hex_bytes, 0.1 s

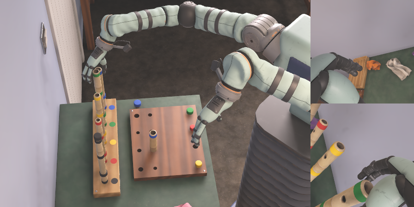R -228 1364 1271, -5 100 -4, -74 -6 -67, 55, tips 13 6 105, 21 73 105, 6 73 105. L 127 1071 803, 0 100 0, 69 0 73, 81, tips 13 10 103, 18 -89 104, 3 -90 105. Base. Camera 1668, -1 77 64, 100 1 0

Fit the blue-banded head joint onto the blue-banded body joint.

87B7DC79F8008008004FC800800800800800800800800800800800800800800800000800800800800800800800800800800800800
